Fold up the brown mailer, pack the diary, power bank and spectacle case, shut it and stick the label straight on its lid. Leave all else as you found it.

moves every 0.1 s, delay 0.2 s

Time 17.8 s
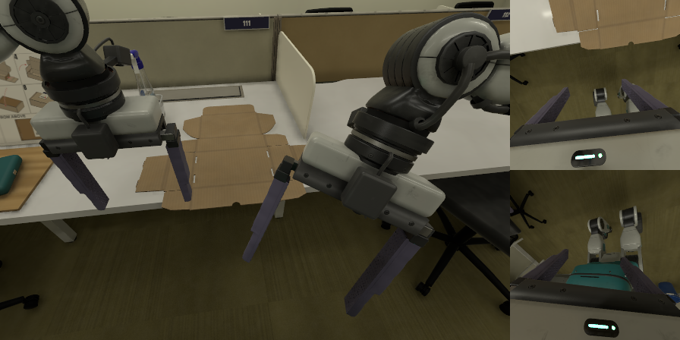C544 R513578275457581460585522453128e616527290 L457581311500600500599500514128e393524273

R463474493463533507500e507510494
R464473504460535506500e508510493
R467474515457536505500e508510493
R472478528454537503500e508511493
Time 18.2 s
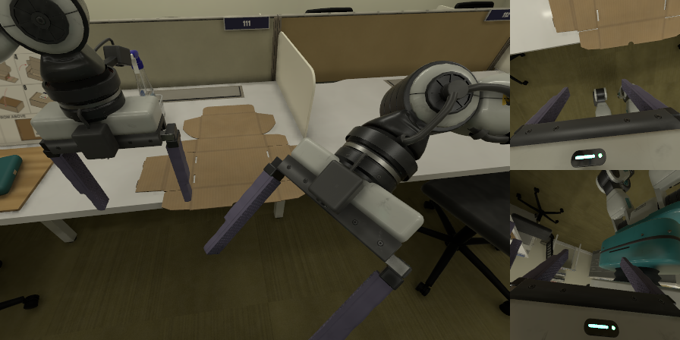C544 R496568270428551453551493414128e619531287 L457581311500600500599500514128e393524273

R477485539453538502500e509511493
R484496548453538501500
R491507554454538500500
R498519556457537499500
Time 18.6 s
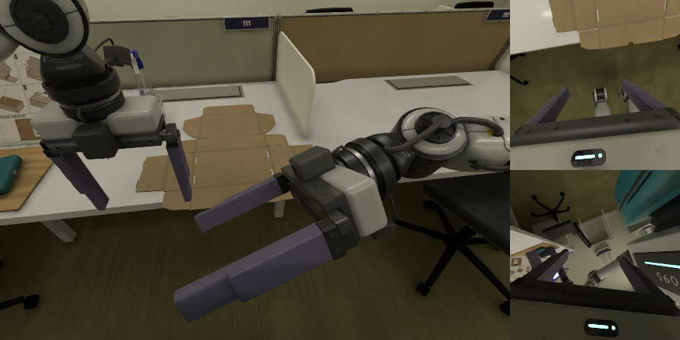C544 R485560283406523475504434425128e622535285 L457581311500600500599500514128e393524273

R503529555462536499500
R508536552467535498500
R512541546473533496500e492506510
R514542540479530495500e488504513
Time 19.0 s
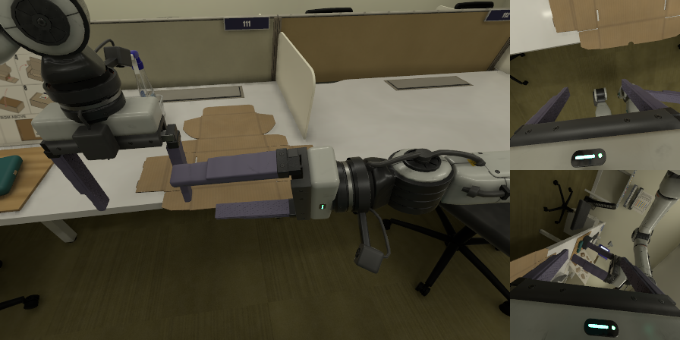C544 R484569306404521516476404484128e622539286 L457581311500600500599500514128e393524273

R514540535485528495500e484506516
R514536530489526495500e481507518
R514530525493524494500e478507519
R514525522497522495500e477506519
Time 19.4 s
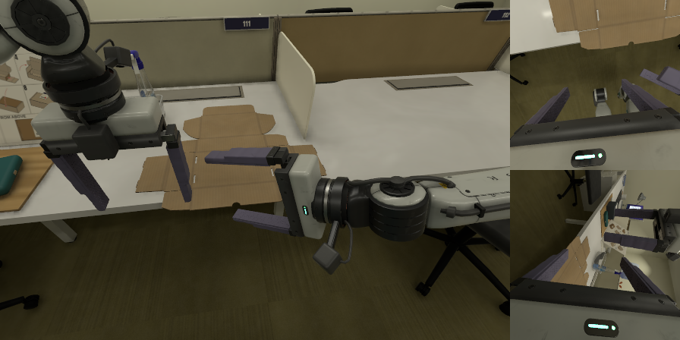C544 R490587323419536547472407524128e615542292 L457581311500600500599500514128e393524273

R514520519499520496500e475508517
R514516516500519496500e475509516
R515513513501518497500e474507515
R515509510502517497500e474506514
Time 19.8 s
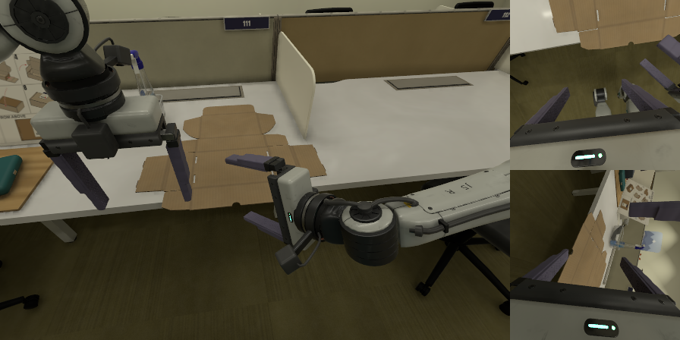C544 R496597332440544567476410537128e606545299 L457581311500600500599500514128e393524273

R515505508503516498500e477509511
R514504505503515499500e478509510
R514502503503514499500e479507509
R513500502503513499500e481509507
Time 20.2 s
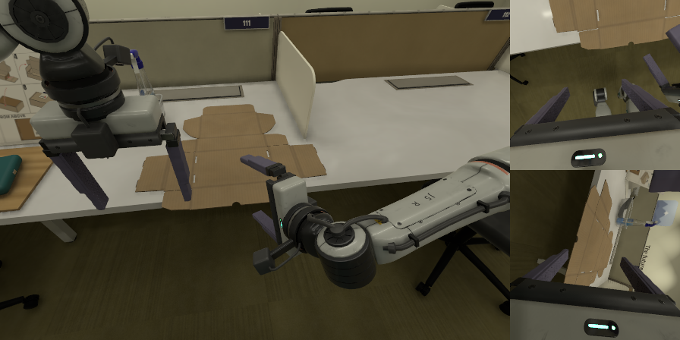C544 R502601336460543581483410540128e596548304 L457581311500600500599500514128e393524273

R511498501504512500500e482507507
R510498500504510500500e482507505
R509498499503508500500e487504504
R508497498503507500500
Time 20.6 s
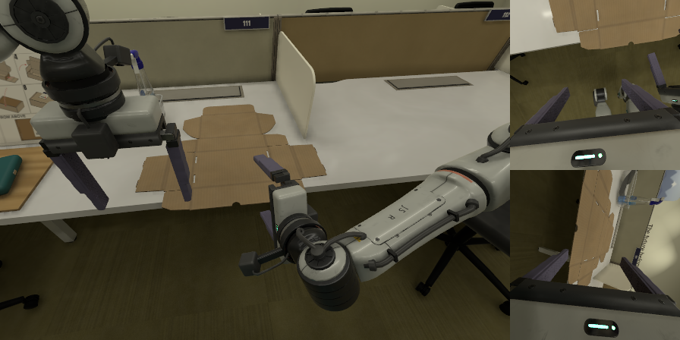C544 R508601337476539589490408537128e588551306 L457581311500600500599500514128e393524273

R507497498503506500500
R505498499502505500500
R503499499501503500500
R502499499
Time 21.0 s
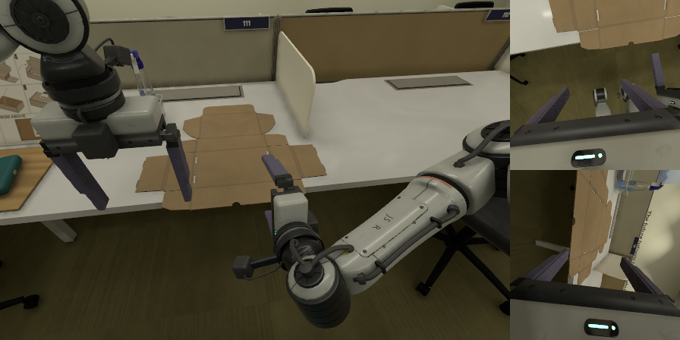C544 R511599336485535592494406534128e585554307 L457581311500600500599500514128e393524273

R501499500500501500500
Re498498501
hold
R500500500
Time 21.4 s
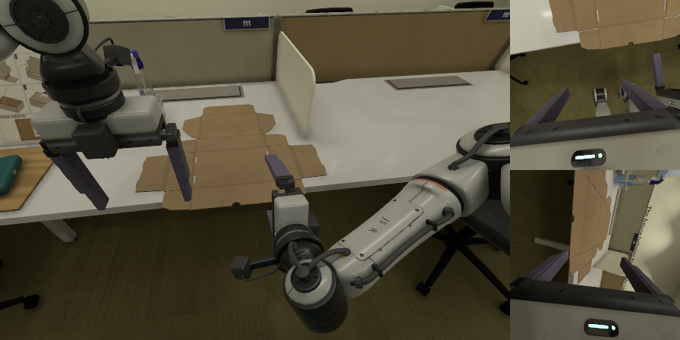C544 R512599336487534593495406534128e584554307 L457581311500600500599500514128e393524273

R499502499500500500471 L501501502500500500487
R495509498 L506506520503500500500
R490518498500499501460 L512513541507500501474
R487530499500499501460e483518499 L515516552509500502500
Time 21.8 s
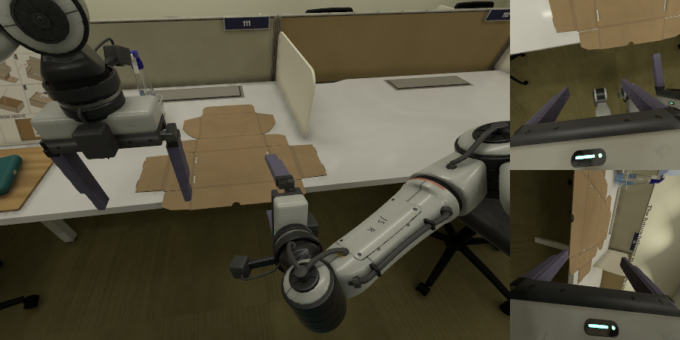C544 R511600336487534593495406534128e582555308 L457581312500600500599500514128e394524274

R488539499500500500460e480522498 L516516554509501501472
R492540498500500500477 L516516554510501501500
R496537499 L516516554510500501487
R497527504 L517515554510500501500e528506515
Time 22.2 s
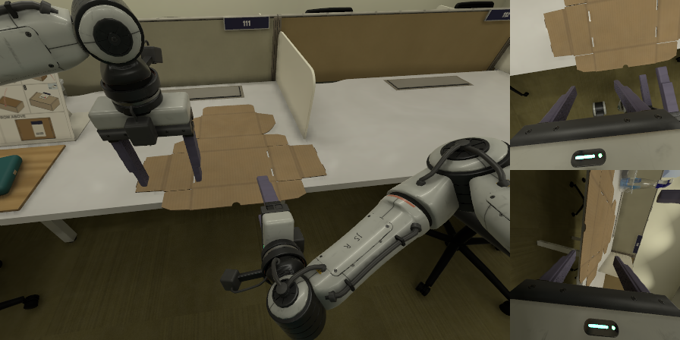C544 R506613335487534593495406534088e576564306 L463588334498599512599500513088e406527283

R498517511 L516516553510500501490e531507515
R496508520 L516517552510500501500e531510513
R496503527 L516520551510500501495
R497500520 L515524547510501501500
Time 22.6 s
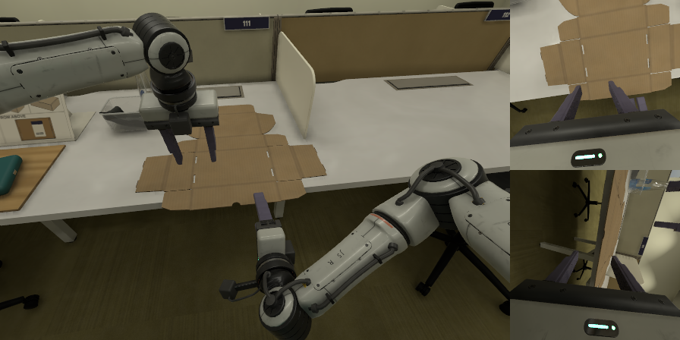C544 R505624338486534593496406534080e575567305 L470595357496597524599500513065e420531290

R500500508 L515528543509501501500
L515531539508500500500
L515533534508500500500
L510522521
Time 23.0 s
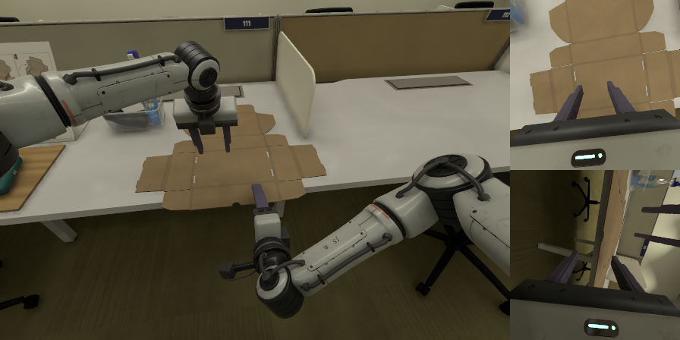C544 R504624345486534593496406534080e575566306 L477606376495593535599500513060e435540294

L504508508
L500500503502500500500
hold
L500501500
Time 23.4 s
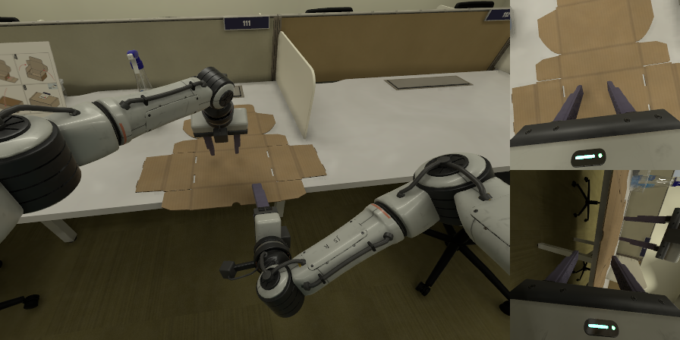C544 R504624345486534593496406534080e575566306 L480614384495591541599500513060e441544295

L501507500
L501514500
L501517500
L500514499
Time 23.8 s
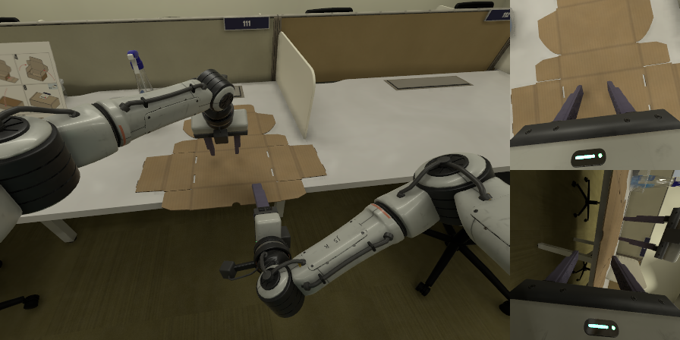C544 R504624345486534593496406534080e576566306 L480616384495591541599500513060e442546294

L501508486497500500500e493498500
L503507471494501500500
L504507462492501499500
L504507459491501499500
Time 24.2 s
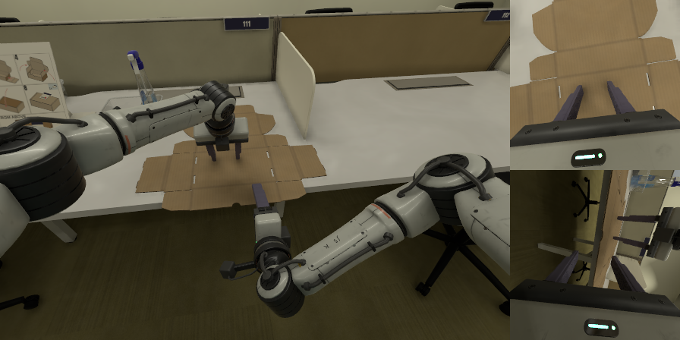C544 R504624345486534593496406534080e575566306 L480620381495592540599500513060e438546294

L505507459490501499500
L505507459490501499500e486496498
L505507459491501499500
L504507460491501499500
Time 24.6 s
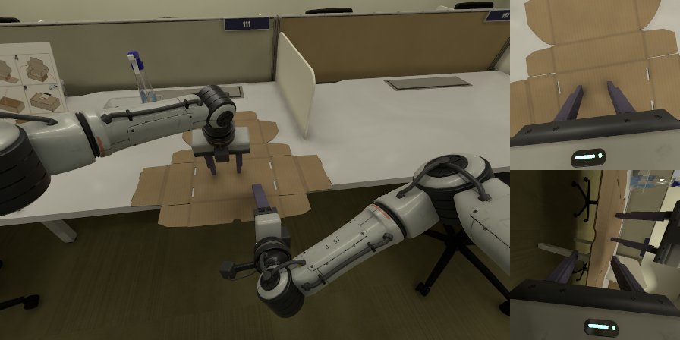C544 R504624345486534593496406534080e575566306 L482620365497595530599500511060e430544293

L503507472493500500500
L501507488495500500500
hold
hold
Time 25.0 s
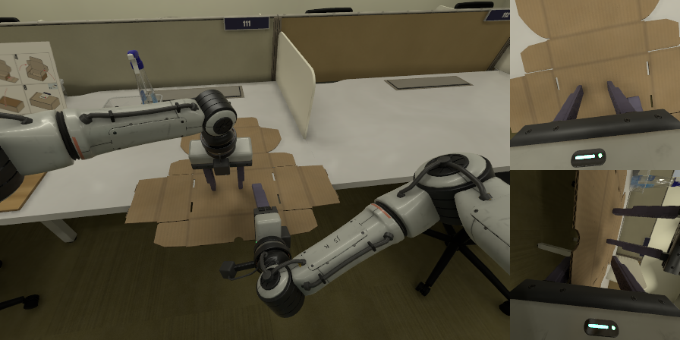C544 R504624345486534593496406534080e576566306 L484620353497597523599500510060e427543293

R499500501 L496483495
R499500502500501500500 L490461493497500500509
R499499502 L475453492497499499500
R499499502500501500495 L460463487495499499517e466478488
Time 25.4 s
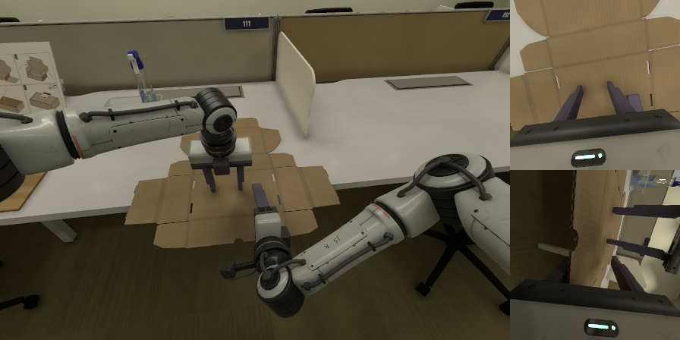C544 R504624345486534593496406534080e575566306 L483615352498598521600500510060e424539292

R499493502 L452470485495499500500
R500485501500501500490e499490503 L451472484494499500524
R501482500 L450472484494499499500
R500482500500500499495 L449472484494499500508
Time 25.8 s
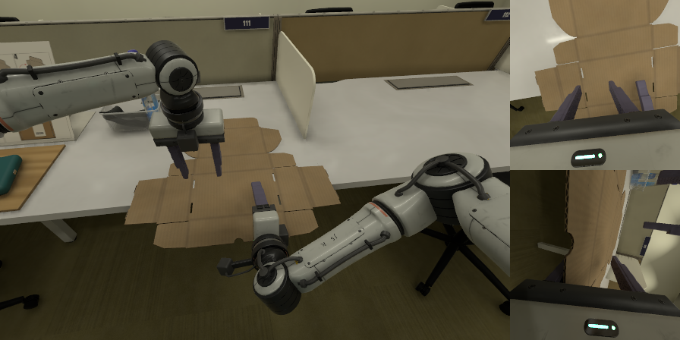C544 R504622346488534593496406534070e575564306 L466599346498599515599500511084e409532285

R500483500 L450473484494499500500
R500484500500500500460 L451473484493499500508
R500490500500500500460 L450473484493499500500
R500496500500500500460 L454475485494499500500e481490480
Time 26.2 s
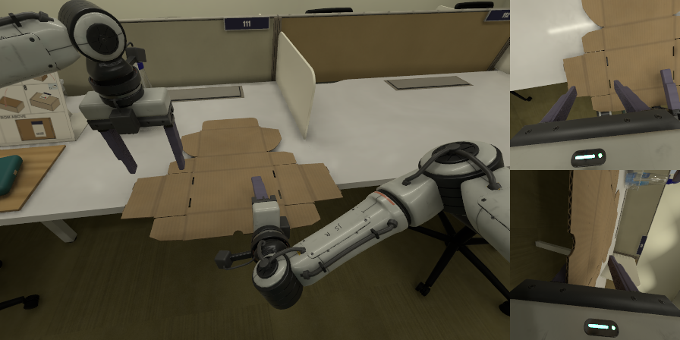C544 R504614346488534593496406534056e576560307 L444588339500600507599499513100e396528276

R499499500500500500475 L472485491
L490495497
R500503499499500500500
hold
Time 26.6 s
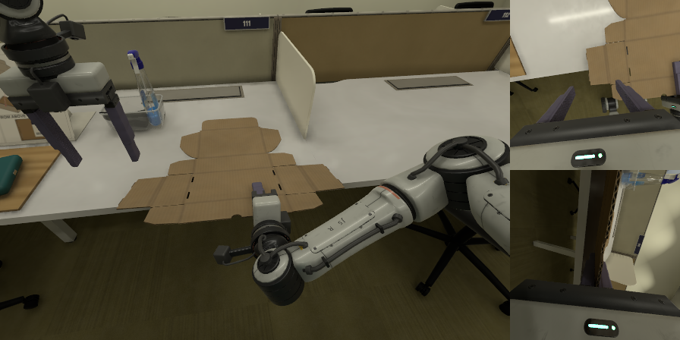C544 R504612347488533594496406533003e576560308 L429579334500600500599499513100e391525271

hold
R501501499497500500500
R501493497490500499500
R502484495482499498500e515472503
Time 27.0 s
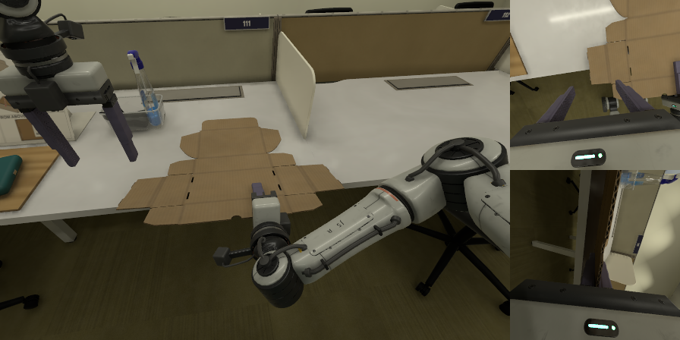C544 R504612346488532594496405532003e576560308 L429579334500600500599500514100e391525271

R502479493479499497500
R502479492479499497500
R502482491480499498500
R502484489480499498500
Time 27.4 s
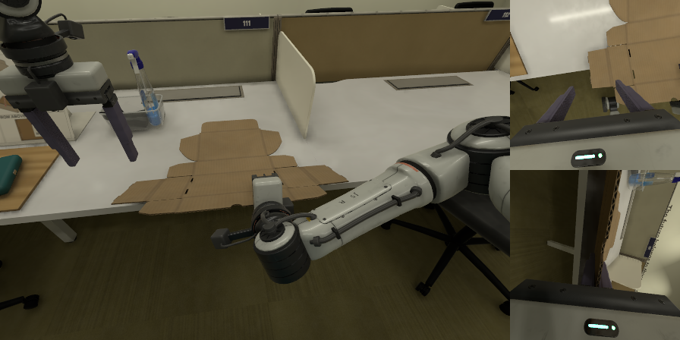C544 R504604344489554584493416553003e582548309 L429579334500600500599500514100e391525271

R502486487480500497500
R502487487479500497500
R502489487479500497500
R502491488480500497500e498487500
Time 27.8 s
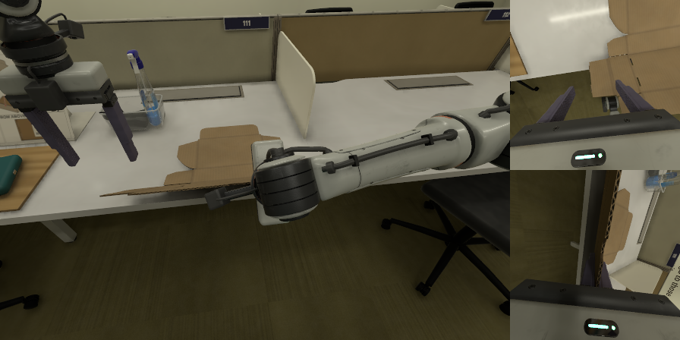C544 R505597339491575565489434574003e586540308 L429579334500600500599500514100e391525271

R502494489480501497500e498488500
R501497491480501497500 Le500501500
R500501495481500498500
R500506498482500498500
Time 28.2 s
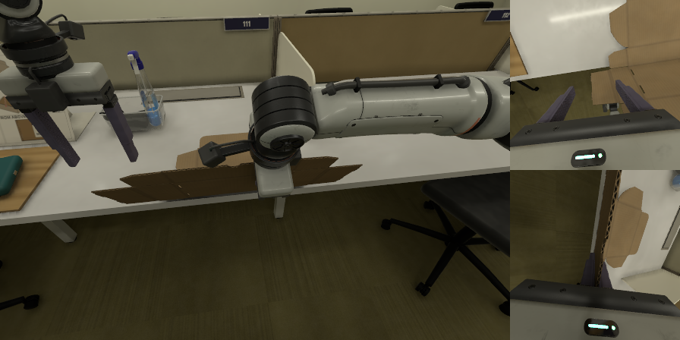C544 R506592335494591541487459590003e584534308 L429578334500600500599500514100e391525271

R500516502483500498500
R499521508483500498500
R499526513484500498500
R498529515486501499500
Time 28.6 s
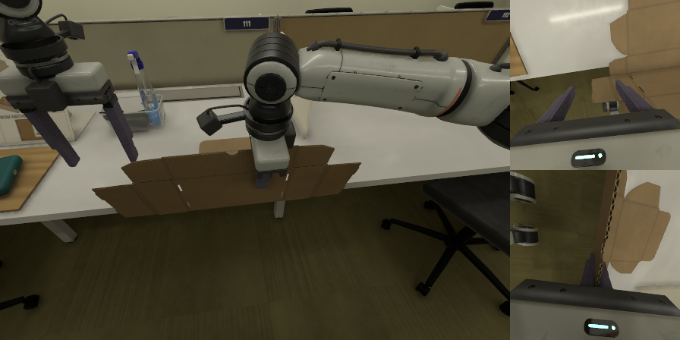C544 R506597335498599517485483597003e580537309 L429579334500600500599500514100e391525271

R499520511492501500500
R500508505498500500500
hold
hold
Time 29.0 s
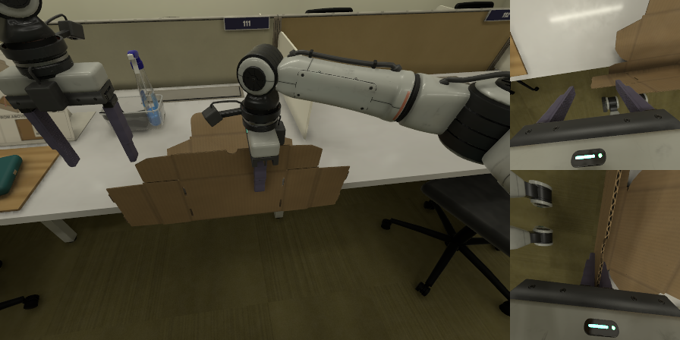C544 R505605339500600499486501599003e574541310 L429579334500600500599500514100e391525271

R502486494511500502500
R503472486521500503500
R502473486524500503500
R501485490523500503500
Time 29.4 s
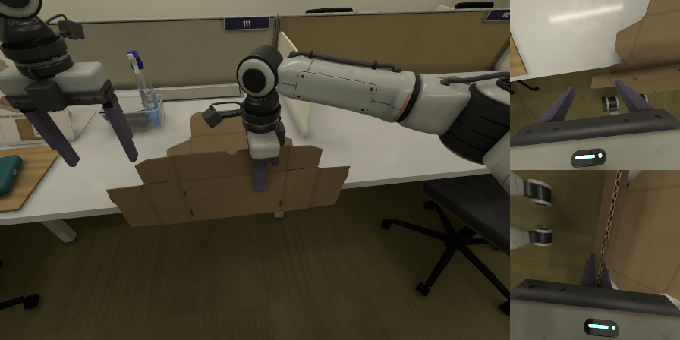C544 R505601337499599510486489598003e580538309 L429579334500600500599500514100e391525271

R501496495523500503500
R501500498522500503500
R500505501520500503500
R499509504520500503500
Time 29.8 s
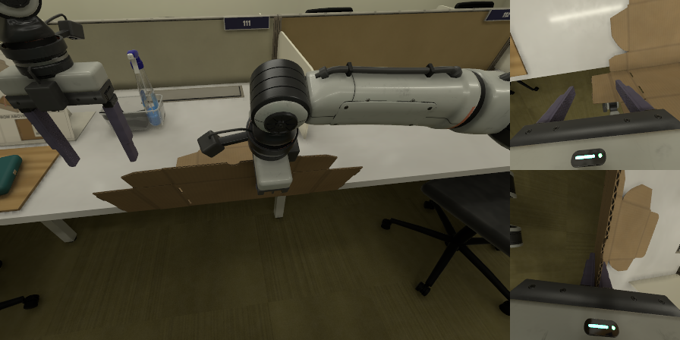C544 R506596334494589545487455588003e585536308 L429579334500600500599500514100e391525271

R499513506521499503500
R499515508522499503500 L504501501
R498516512523500503500 L522505509
R497518517523500503500 L541510518
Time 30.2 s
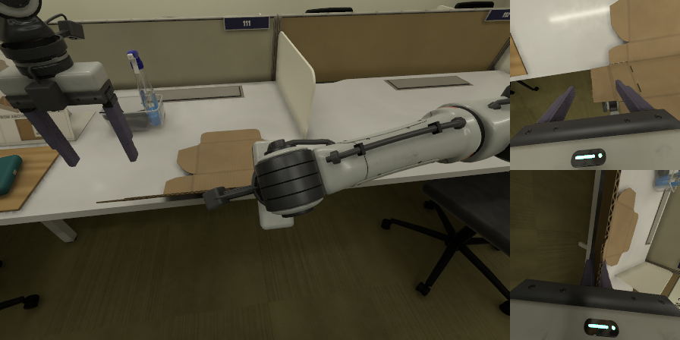C544 R506600336490570570490429570003e584543308 L429579334500600500599500514100e391525271

R496523527523500504500e485526500 L551513523
R495526534522499503540e485525499 L552513523
R496517523514499502540 L551514522
R498505508505500501540 L551516522
